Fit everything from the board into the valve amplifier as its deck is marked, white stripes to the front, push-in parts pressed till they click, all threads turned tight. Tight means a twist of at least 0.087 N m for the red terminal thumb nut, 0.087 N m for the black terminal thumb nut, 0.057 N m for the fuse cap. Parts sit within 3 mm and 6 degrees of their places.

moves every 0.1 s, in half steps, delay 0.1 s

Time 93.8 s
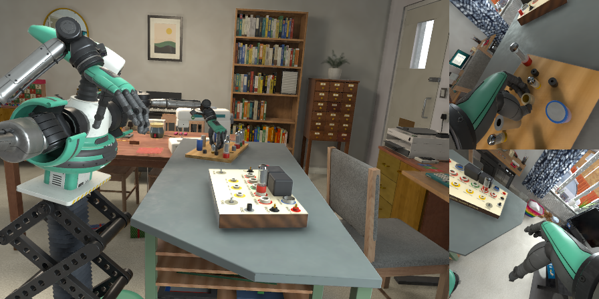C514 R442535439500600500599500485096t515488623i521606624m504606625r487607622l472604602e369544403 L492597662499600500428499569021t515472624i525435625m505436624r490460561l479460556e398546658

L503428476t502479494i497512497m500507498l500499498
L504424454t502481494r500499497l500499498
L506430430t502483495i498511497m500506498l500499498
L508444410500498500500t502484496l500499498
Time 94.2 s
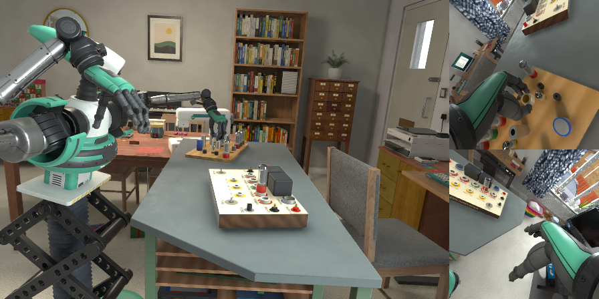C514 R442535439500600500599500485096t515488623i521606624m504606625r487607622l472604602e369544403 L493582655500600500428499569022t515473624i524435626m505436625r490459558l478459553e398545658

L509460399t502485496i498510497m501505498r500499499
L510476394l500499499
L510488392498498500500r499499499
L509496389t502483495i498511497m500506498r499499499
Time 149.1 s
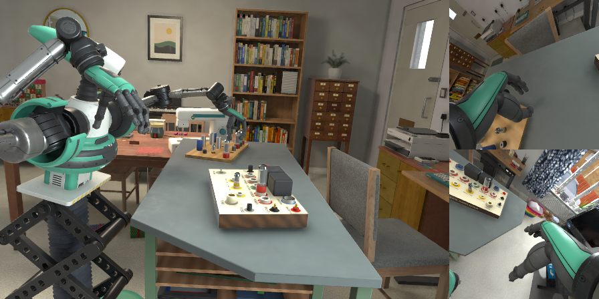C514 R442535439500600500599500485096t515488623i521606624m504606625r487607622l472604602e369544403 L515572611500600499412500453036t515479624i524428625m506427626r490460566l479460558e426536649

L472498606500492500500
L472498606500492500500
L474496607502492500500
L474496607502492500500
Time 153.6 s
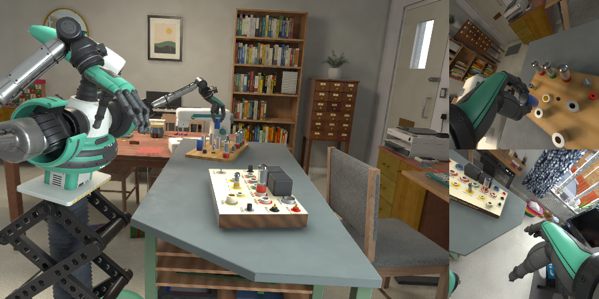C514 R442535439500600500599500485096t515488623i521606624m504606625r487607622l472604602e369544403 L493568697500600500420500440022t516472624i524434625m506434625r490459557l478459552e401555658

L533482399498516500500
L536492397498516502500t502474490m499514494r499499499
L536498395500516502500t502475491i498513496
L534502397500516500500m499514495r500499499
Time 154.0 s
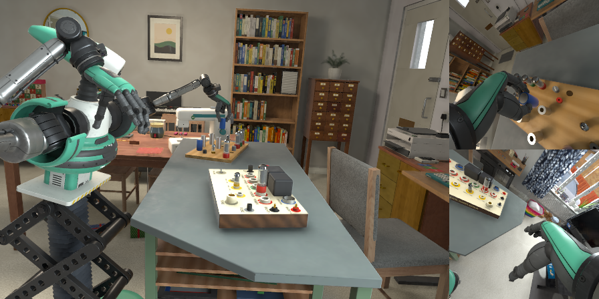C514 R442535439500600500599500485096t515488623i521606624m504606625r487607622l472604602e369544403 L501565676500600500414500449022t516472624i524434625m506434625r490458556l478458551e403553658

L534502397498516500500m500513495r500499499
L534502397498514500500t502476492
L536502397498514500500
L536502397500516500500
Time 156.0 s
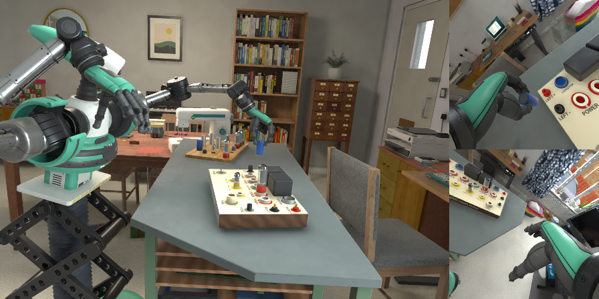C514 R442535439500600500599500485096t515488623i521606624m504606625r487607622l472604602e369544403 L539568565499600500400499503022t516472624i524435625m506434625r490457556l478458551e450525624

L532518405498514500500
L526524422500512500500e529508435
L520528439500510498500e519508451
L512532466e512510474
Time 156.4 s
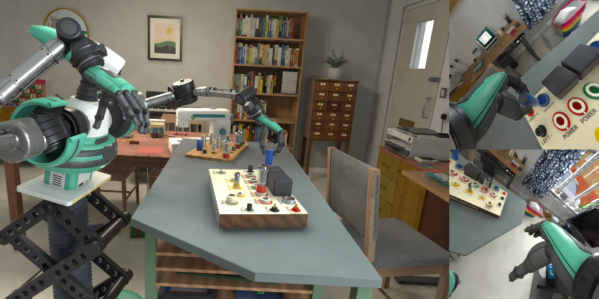C514 R442536439500600500599500485096t515488623i521606624m504606625r487607622l472604602e369544403 L546572546499600500401499513022t516472624i524435625m506434625r490457556l478458551e459527608

L505526487
L500516500498500500500t501476492i499512496
hold
hold
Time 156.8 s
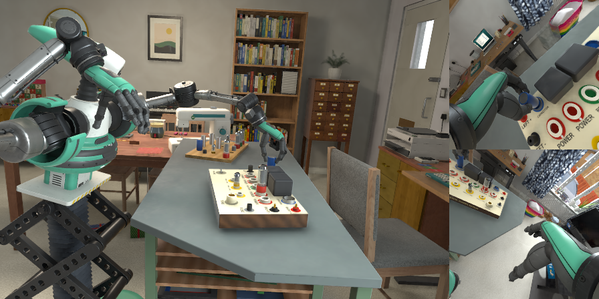C514 R442535439500600500599500485096t515488623i521606624m504606625r487607622l472604602e369544403 L547577543500600500401500515022t515472624i524435625m506434625r490457556l478458551e460529605

hold
L498500500500500498500
L496504501501500494500
L495508503503500495500
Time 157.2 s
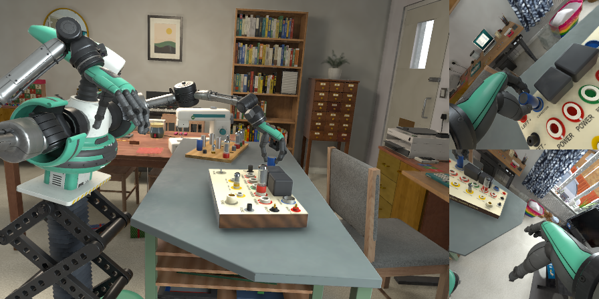C514 R442535439500600500599500485096t515488623i521606624m504606625r487607622l472604602e369544403 L547578542501600500401501515022t515472624i525435625m506434625r490457556l478458551e460529605

L498510502
L500510500
L500510500
L500510502
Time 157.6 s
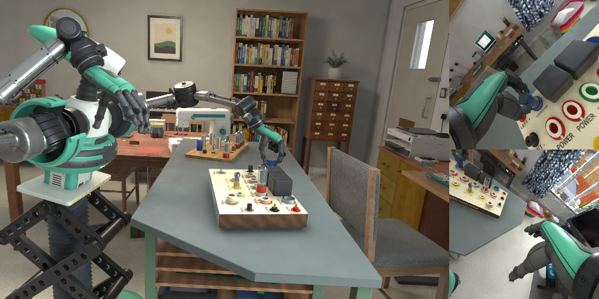C514 R442535439500600500599500485096t515488623i521606624m504606625r487607622l472604602e369544403 L546580543503600501401502515022t515472624i525435625m506434625r490457556l478458551e460529606

L500510502
L498510500t503476492
L498510500
L498512500
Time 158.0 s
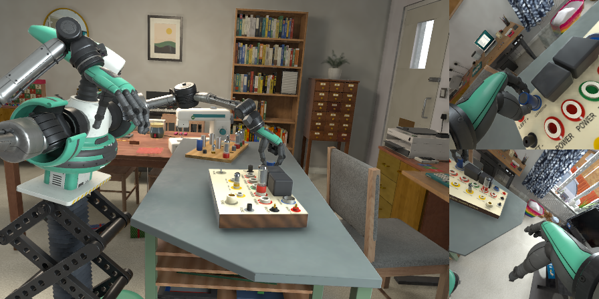C514 R442535439500600500599500485096t515488623i521606624m504606625r487607622l472604602e369544403 L546582543502600501401502515022t515472624i525435625m506434625r490457556l478458551e460530606

L498514502
L498518502t503475491i497512496
L500522500t504474490m499514494
L500524500t504473490i497514496m499515494
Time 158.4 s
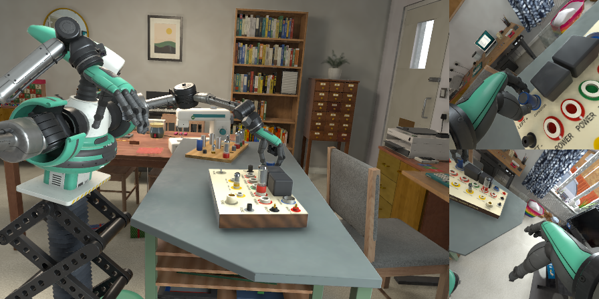C514 R441535439500600500599500485096t515488623i521606624m504606625r487607622l472604602e369544403 L546583543503600501401503515022t515472624i524435625m506434625r490457556l478458551e460531607

L498528502t504469488i498515495m499516493
L498532502t505468487i498517494m500517493
L498538502t504467487i498516495
L498542502
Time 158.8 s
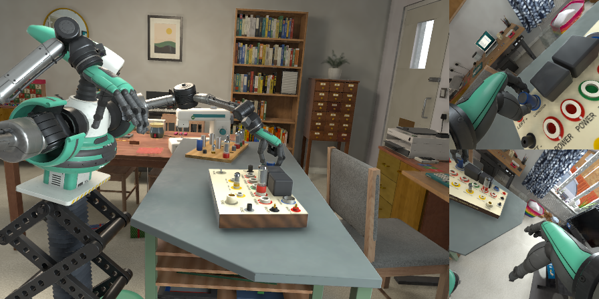C514 R441535439500600500599500485096t515488623i521606624m504606625r487607622l472604602e369544403 L546583543504600500401504515021t515471624i524435625m506434625r490457556l478458551e460531607

L498546502
L498548502
R508502500 L506504499500500500500
L504504499501500504500
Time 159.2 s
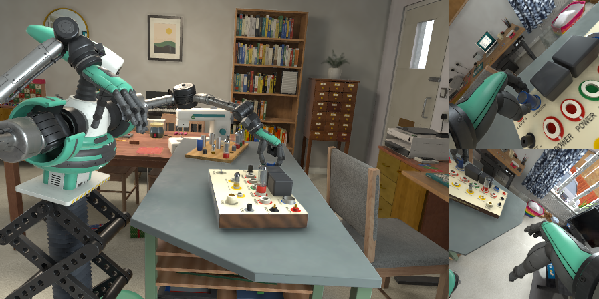C514 R441535439500600500599500485096t515488623i521606624m504606625r487607622l472604602e368544403 L546583543505600500401505515021t515471623i525435625m507434625r490457556l478458551e460531607

hold
hold
hold
hold
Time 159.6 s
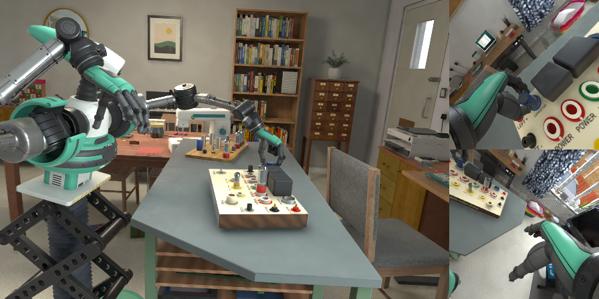C514 R441535439500600500599500485096t515488623i521606624m504606625r487607622l472604602e369544403 L546583543503600500401503515022t515472624i525435625m507434625r490457556l478458551e460531607

L500506500t504468487i497514495m499516493
L498502500502500502500t502484495i499507498m499508497
L500498500t500501500i501500500m500501500
L500496500i500499500m500499500
L498494500t500501500i500498500m501498500
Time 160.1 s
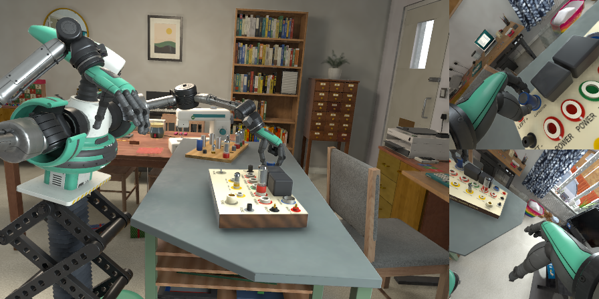C514 R442536439500600500599500485096t515488623i521606624m504606625r487607622l472604602e369544403 L546583543502600501401502514025t515474624i525434625m506434625r490457556l478458551e461531607

L498480500t500501500i499498500m500498500
L500464502t500503500i500497500m500497500
L498456510t500504500i499496500m500496500r500502503l500500502
L495456523500498500500t500499500i499500500m500501500r500502510l501503509
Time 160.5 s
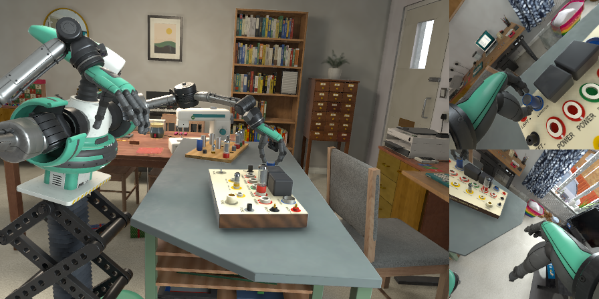C514 R442535439500600500599500485096t515488623i521606624m504606625r487607622l472604602e369544403 L546578543502600501401502515030t515476624i525431625m506430626r490457556l478458551e460530607

L489462549500494500500t501492499i499505499m500505499r500502509l501503507e480478534
L483472576500490500500t500498500i500502500m500503500r500500506l501502506
L480482596500488500500t501493499i500503500m500504499l500500501
L477490608500486502500t500502500i500499500m500499500r500500501l500500501
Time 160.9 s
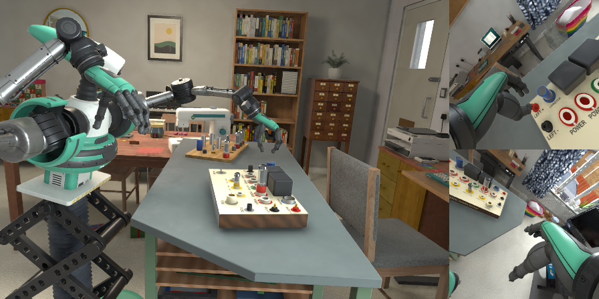C514 R442535439500600500599500485096t515488623i521606624m504606625r487607622l472604602e368544403 L543570555503600501400503509025t515472624i524433625m507433625r490460565l479461559e456526614

L477496612500484502500t500502501m500499500
L477498612500486500500i500499500e451508571
L477500610500486500500e451506563
L477502610500486502500
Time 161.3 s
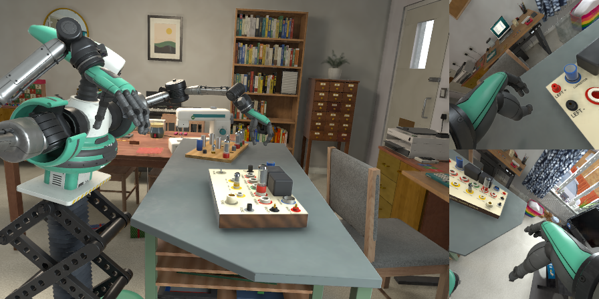C514 R442536439500600500599500485096t515488623i521606624m504606625r487607622l472604602e368544403 L538570579503600501400503499026t515474625i524433625m507432625r490460566l478461560e447528630

L477502612500486502500
L477504612500486502500
L477504612500484502500
L475504609502484500500
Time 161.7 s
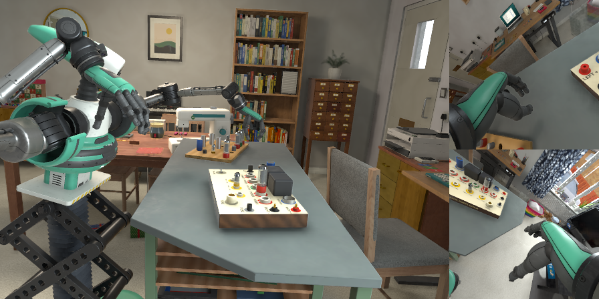C514 R442535439500600500599500485096t515488623i521606624m504606625r487607622l472604602e368544403 L533570603502600500401502488027t515474625i524433625m507432625r490460566l478461560e436532642

L475502609502486500500
L477502610500486500500
L479502612500486500500
L477504612500486502500
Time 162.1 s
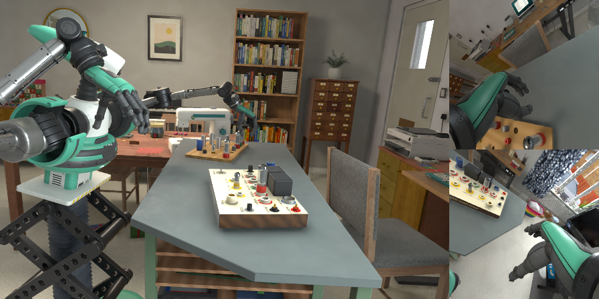C514 R442535439500600500599500485096t515488623i521606624m504606625r487607622l472604602e368544403 L528571627502600500403502477027t515474625i524433625m507432625r490460566l478461560e426539650

L477502610500484502500
L477502610500484500500
L477502610502486500500
L477502612502486500500
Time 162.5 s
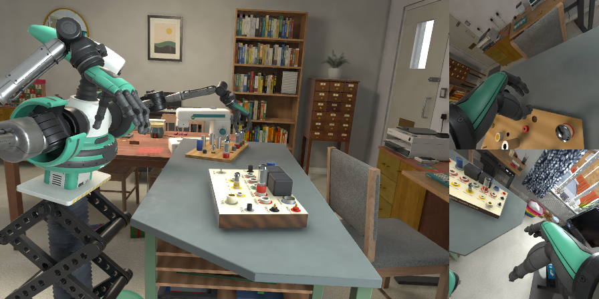C514 R442535439500600500599500485096t515488623i521606624m504606625r487607622l472604602e368544403 L523572650501600500406501466027t515474625i524433625m507432625r490460566l478461560e418543654

L477502612500486500500
L477502610500486500500
L477504610500484500500
L477504610500484500500
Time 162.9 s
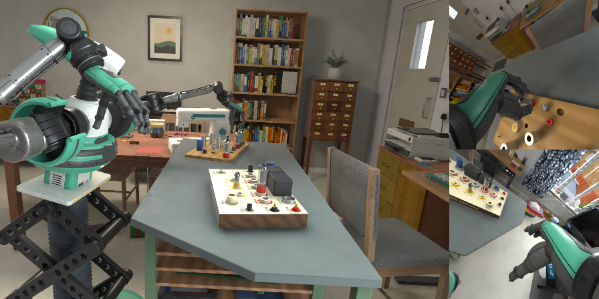C514 R442535439500600500599500485096t515488623i521606624m504606625r487607622l472604602e368544403 L517572674501600500410501457027t515474625i524433625m507432625r490460566l478461560e414546656

L475506609502486500500
L477510608502486500500
L478520606500486500500
Re500502500 L479528602500486500500e520486492
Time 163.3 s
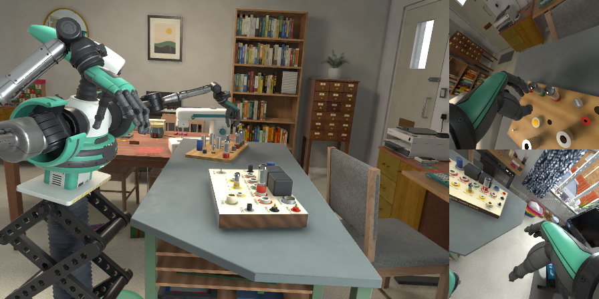C514 R442535439500600500599500485096t515488623i521606624m504606625r487607622l472604602e368544403 L512574698500600499415500447027t515474625i524433625m507432625r490460566l478461560e414545655

L483538582502488500500
L488540561502492498500
L494544534502496500500
L499534512
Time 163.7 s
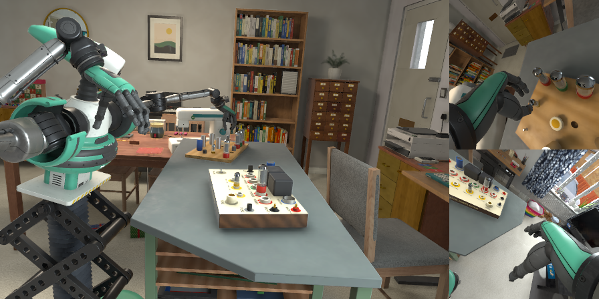C514 R442535439500600500599500485096t515488623i521606624m504606625r487607622l472604602e368544403 L508583714500600500419500441027t515474625i524433625m507432625r490460566l478461560e419544654

L500518502
hold
hold
hold
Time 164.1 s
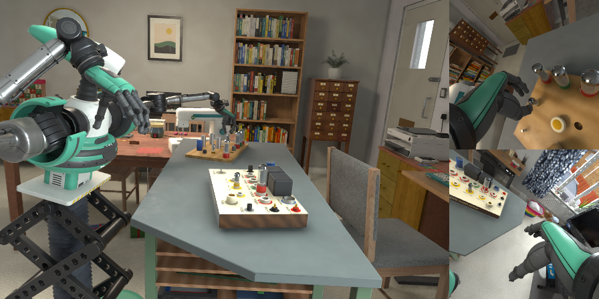C514 R442535439500600500599500485096t515488623i521606624m504606625r487607622l472604602e369544403 L508586715500600500419500441027t515474625i524433625m507432625r490460566l478461560e419545654

L500508498
L500516498
L500526498
L500532500t500496499i500502500m500503500
L500528500t500493499i500507500m500508500
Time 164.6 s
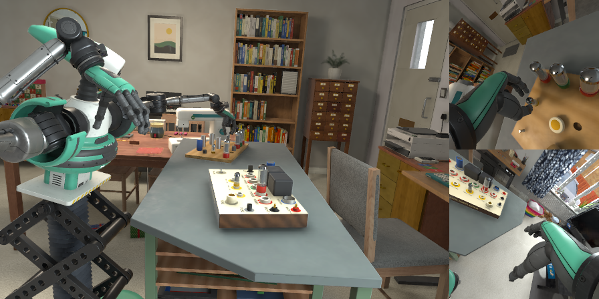C514 R442535439500600500599500485096t515488623i521606624m504606625r487607622l472604602e368544403 L508590714500600500419500441027t515474625i524433625m507432625r490460566l478461560e418545654

L500518500t500494500i500509500m500505500
L500510500i500504500m500505500
L500506500t500502500i500502500m500501500
Lt501492498i499503499m500504499r500500499l500500499
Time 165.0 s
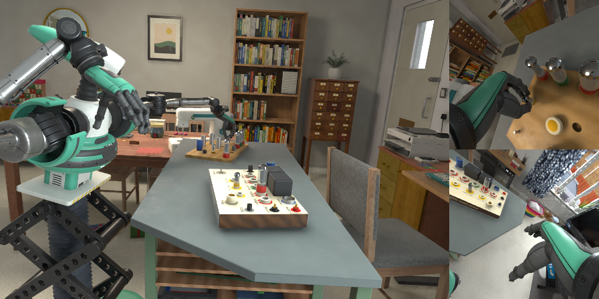C514 R442535439500600500599500485096t515488623i521606624m504606625r487607622l472604602e368544403 L508594714500600500419500441015t515469625i524439625m507438625r490460566l478461560e418546654

Lt502483494i498507498m499507497r500500497l501500497
hold
Lm499507497r500500497l501499497
L500498500t501482493i499510496m500509496r500500497l501499497
